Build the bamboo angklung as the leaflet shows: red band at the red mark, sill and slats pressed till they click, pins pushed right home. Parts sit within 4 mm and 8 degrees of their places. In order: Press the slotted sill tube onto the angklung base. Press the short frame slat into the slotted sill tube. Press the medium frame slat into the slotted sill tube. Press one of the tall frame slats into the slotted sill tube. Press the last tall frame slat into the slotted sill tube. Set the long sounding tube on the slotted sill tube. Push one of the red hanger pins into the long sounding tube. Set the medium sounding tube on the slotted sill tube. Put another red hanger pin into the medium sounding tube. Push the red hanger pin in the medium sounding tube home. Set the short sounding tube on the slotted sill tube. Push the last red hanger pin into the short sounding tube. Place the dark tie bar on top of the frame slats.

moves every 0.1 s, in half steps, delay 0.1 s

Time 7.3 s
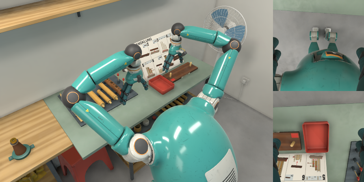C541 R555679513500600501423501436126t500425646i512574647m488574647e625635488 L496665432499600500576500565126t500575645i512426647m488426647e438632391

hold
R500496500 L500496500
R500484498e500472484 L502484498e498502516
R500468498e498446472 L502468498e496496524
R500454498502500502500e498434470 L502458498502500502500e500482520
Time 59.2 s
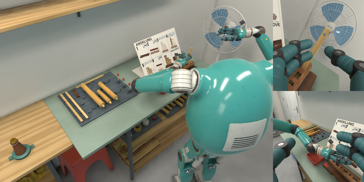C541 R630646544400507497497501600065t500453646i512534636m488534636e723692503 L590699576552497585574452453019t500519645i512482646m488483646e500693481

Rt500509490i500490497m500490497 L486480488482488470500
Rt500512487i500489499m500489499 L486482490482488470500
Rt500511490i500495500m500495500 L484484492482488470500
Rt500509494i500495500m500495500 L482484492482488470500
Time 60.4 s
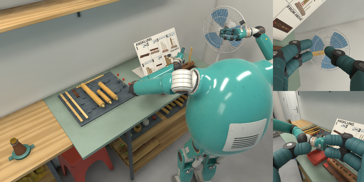C541 R630646544400507497497501600019t500480628i512517629m488517629e723692503 L577689570529511595526404503019t500519645i512482646m488483646e497694476

L482490490480490470500
L482490490480492470500
Rt500499501 L482490490478492470500
L482492490478492472500
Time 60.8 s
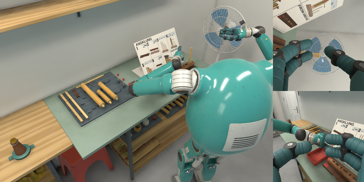C541 R630646544400507497497501600020t500481629i512518631m488518631e723692503 L574688568527519595506402518019t500519645i512482646m488483646e496694475

L482492490480494472500
L482492488480494470500
L484490484480494468500
L484490484480496470500
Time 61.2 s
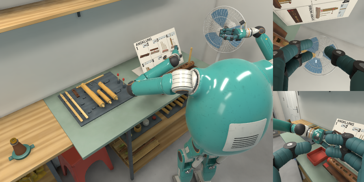C541 R630646544400507497497501600020t500481630i512518631m488518631e723692503 L570686566528527592482407533019t500519645i512482646m488483646e494692473

L484490484480498470500e488496482
L486490480482498468500e488498480
L486488478482498468500e484494478
L486488476482500468500
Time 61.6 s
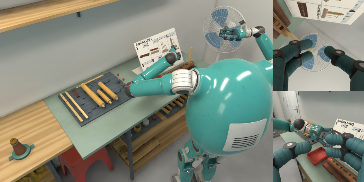C541 R630646544400507497497502600020t500481630i512518631m488518631e723692503 L567684561533533588461420545019t500519645i512482646m488483646e491691469

L488484474482502468500
L486488472482502468500
L488484472484504468500
L490482468484506468500
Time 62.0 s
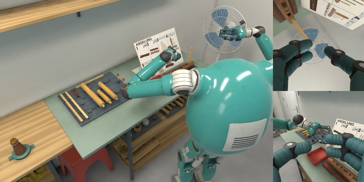C541 R630646544400507497497501600020t500481630i512518631m488518631e723692503 L564680554544535582442441556019t500519645i512482646m488483646e485688461

L490480464484508468500
L488480462486508466500e478484450
L486480460488510466500e478484444
L486478458488512468500e476474440
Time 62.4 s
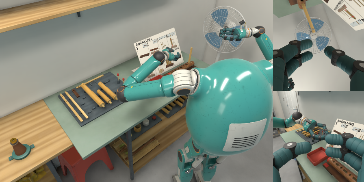C541 R630646544400507496497501600020t500481630i512518631m488518631e723692503 L562676547556532577434461564019t500519645i512482646m488483646e481685453

L486476456490514468500e478466438
L482476454492516468500e482472434
L476480454492518468500e496502436
L472478456494518468500e516544444
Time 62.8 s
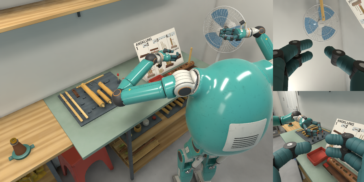C541 R630646544400507497497502600020t500481630i512518631m488518631e723692503 L558671537570522568435482574019t500519645i512482646m488483646e477679439

L468478458496518468500e530570454
L464488464498518474500e536572468
L462490472502516478500e534562478
L466492480502514484500
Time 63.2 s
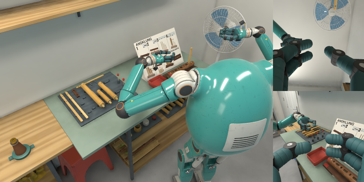C541 R630646544400507497497501600020t500481630i512518631m488518631e723692503 L551667528581508558442497582019t500519645i512482646m488483646e482690429

L472500488500510488500
R500498500 L484498494
hold
L500502500
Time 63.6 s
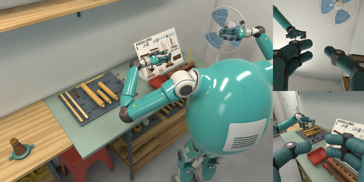C541 R630646544400507497497501600020t500481630i512518631m488518631e723692503 L546666526585501553447500585019t500519645i512482646m488483646e486697427

hold
hold
hold
B500501503
B500505511
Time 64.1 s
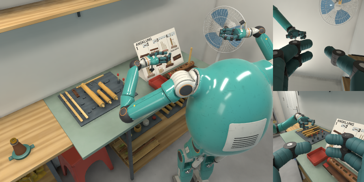C541 R630646544400507496497501600020t500481630i512518631m488518631e723692503 L546666526585501553447500585019t500519645i512482646m488483646e486697427

B499511522
B499517534
B498522545
B498527554
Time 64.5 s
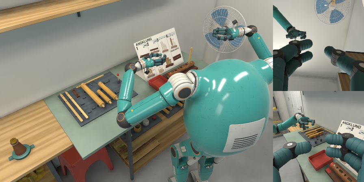C541 R617646544401506489489501599020t500481630i512518631m488518631e715692509 L534666519580501560440500580019t500519645i512482646m488483646e483697418

B497530562
B496532568
B496534571
B496535572
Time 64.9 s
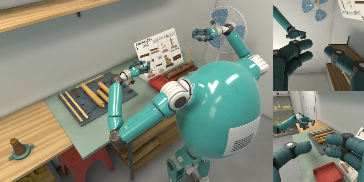C541 R583646539405507469469501595020t500481630i512518631m488518631e688692523 L507666498567501574426501567019t500519645i512482646m488483646e477697391

B497535572
B497533570
B497531566
B497529559
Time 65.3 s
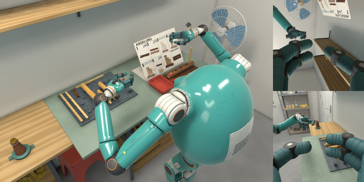C541 R548646525414507449449501586020t500481630i512518631m488518631e654692533 L483666469549501587413501549019t500519645i512482646m488483646e477697357

B497525551
B498520542
B499515532
B500510521
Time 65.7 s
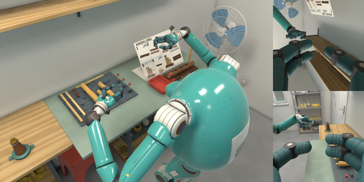C541 R525646510423507437436501577020t500481630i512518631m488518631e624692535 L470666444535501594406501535019t500519645i512482646m488483646e483697330

B500504509
B501503507
B505506516
B509512530
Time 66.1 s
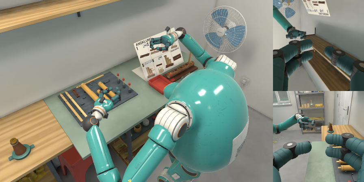C541 R522646508425506434434501575020t500481630i512518631m488518631e621692535 L468666441532501595405500532019t500519645i512482646m488483646e483697327

B512517542
B514522553
B516525561
B518528568
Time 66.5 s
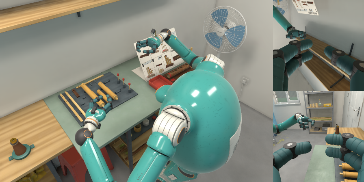C541 R500646498435506425425501566020t500481630i512518631m488518631e598692538 L456666423519501598402501519019t500519645i512482646m488483646e487697315

B519530573
B520531575
B520530574
B519529572
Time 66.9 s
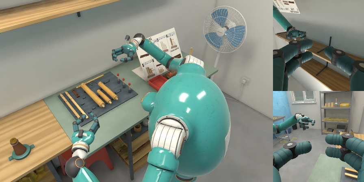C541 R469646474453507412412501547020t500481630i512518631m488518631e557692535 L443666392496501600400501496019t500519645i512482646m488483646e497697293

B517527568
B516525561
B514521552
B511516541
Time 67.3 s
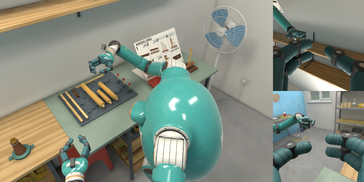C541 R447646448472507404404501529020t500481630i512518631m488518631e519692525 L437666362477501597403501477019t500519645i512482646m488483646e510697276

B508512530
B505507517
hold
hold
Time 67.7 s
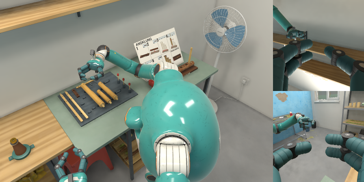C541 R439646436479507402402501521020t500481630i512518631m488518631e502692517 L437666350469501595405501469019t500519645i512482646m488483646e518697268

hold
hold
hold
hold
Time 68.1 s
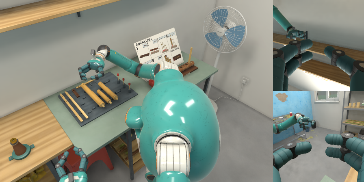C541 R440646437479507403402501521020t500481630i512518631m488518631e502692518 L437666351469501595405501469019t500519645i512482646m488483646e518697269

hold
hold
R496508514506502498500
R490518528512506494500
R484528542516508492500
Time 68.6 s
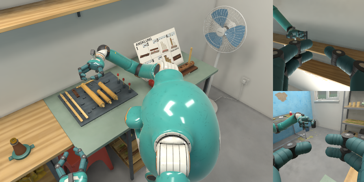C541 R439647438478508403402502522020t500481630i512518631m488518631e503691518 L437666351469501595405501469019t500519645i512482646m488483646e518697269

R480534552520510490500
R474540562526512488500
R470546570530512486500
R470550574532512486500
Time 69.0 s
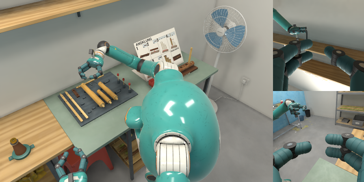C541 R435654450472525407405505530020t500481630i512518631m488518631e507685523 L437666351469501595405501469019t500519645i512482646m488483646e518697269

R468552576532514486500
R468554578532514486500
R468554580532514486500
R466554580530514484500
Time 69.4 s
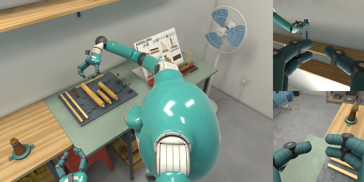C541 R428667467468549419409507540020t500481630i512518631m488518631e509676528 L437666351469501595405501469019t500519645i512482646m488483646e518697269

R466554580530514486500
R468554580530514486500
R470556580530514486500
R468556580530514486500
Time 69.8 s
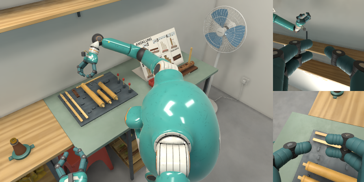C541 R421679485467569436414506551020t500481630i512518631m488518631e508669530 L437666351469501595405501469019t500519645i512482646m488483646e518697269

R468556578532514486500
R468558578532514486500
R468560578530514488500
R470560576530514488500
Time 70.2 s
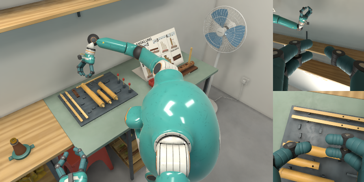C541 R414692504470585457420502560020t500481630i512518631m488518631e502665529 L437666351469501595405501469019t500519645i512482646m488483646e518697269

R470562576532514486500
R468564572532514486500
R468564568532514486500
R470562564532514488500
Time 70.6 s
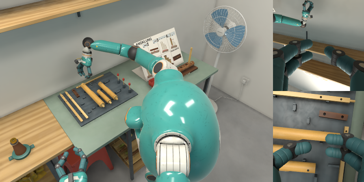C541 R407708523478596483427495568020t500481630i512518631m488518631e491664523 L437666351469501595405501469019t500519645i512482646m488483646e518697269

R472562560532512488500
R476556550528512490500
R480546538524510494500
R486536528518506496500
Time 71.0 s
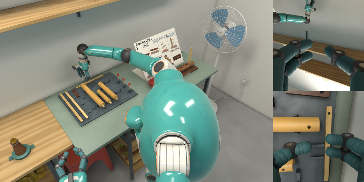C541 R402719535485599504432487572020t500481630i512518631m488518631e484664517 L437666351469501595405501469019t500519645i512482646m488483646e518697269

R490526518512504496500
R494514510508504498500
hold
hold
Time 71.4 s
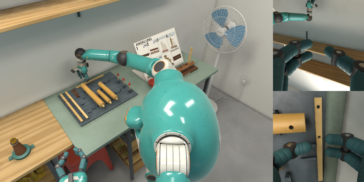C541 R400725540488598514435482573020t500481630i512518631m488518631e479665513 L437666351469501595405501469019t500519645i512482646m488483646e518697269

hold
R502500500
R508500506 B501501502
R520500514500502500500 B504503505
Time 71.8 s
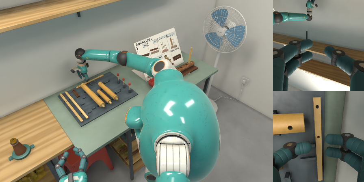C541 R400725540488598515435481573020t500481630i512518631m488518631e480665514 L437666351469501595405501469019t500519645i512482646m488483646e518697268

R530500524500504500500 B507505508
R538502528500504500500 B509506510
R544500534500504500500 B510507512
R548500536498504500500 B511507513
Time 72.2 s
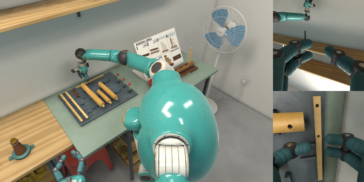C541 R401725540488598515435481573020t500481630i512518631m488518631e480666516 L435666347467501594406501467019t500519645i512482646m488483646e518697267

R546500534498506500500 B511507513
R540500530 B509506512
R532500524500504500500 B507505509
R522500516e518504510 B505504506
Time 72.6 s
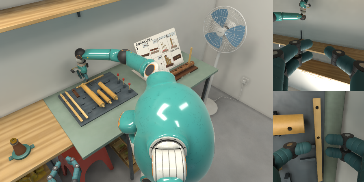C541 R400725540488598514434481573020t500481630i512518631m488518631e480665518 L432666340464501593407501464019t500519645i512482646m488483646e518697263

R510500508
hold
hold
hold
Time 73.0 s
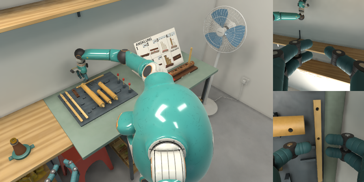C541 R399725540488598514434481573020t500481630i512518631m488518631e480665518 L431666338463501593407501463019t500519645i512482646m488483646e518697262

R500500500
hold
hold
hold
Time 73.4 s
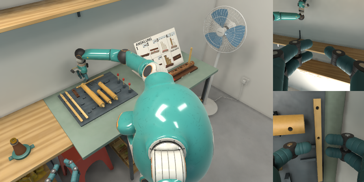C541 R400725540488598514434481573020t500481630i512518631m488518631e480665518 L432666338463501593407501463019t500519645i512482646m488483646e518697262

R502510504498500498500
R504520508494500494500
R504524510494502492500
R506522510494502494500
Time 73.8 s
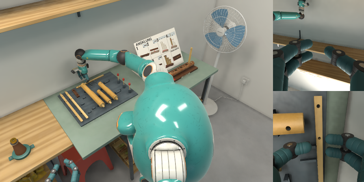C541 R400728541491599511434485574020t500481630i512518631m488518631e479666517 L432666338463501593407501463019t500519645i512482646m488483646e518697262

R506524510494500494500
R506524510496500494500
R502524506498500496500
R496524504
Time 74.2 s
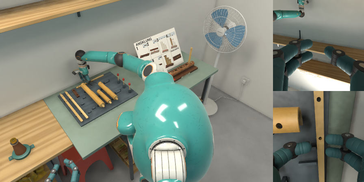C541 R402733543495600508434491575020t500481630i512518631m488518631e475668514 L432666338463501593407501463019t500519645i512482646m488483646e518697262

R496524504
R498524502
R500514502
hold
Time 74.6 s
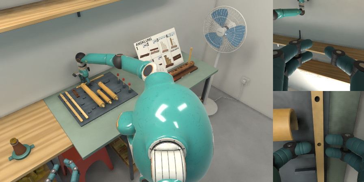C541 R401738544495600508434491575020t500481630i512518631m488518631e472670511 L432666338463501593407501463019t500519645i512482646m488483646e518697262

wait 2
R500502500
R500504500
R500504500
R500504500
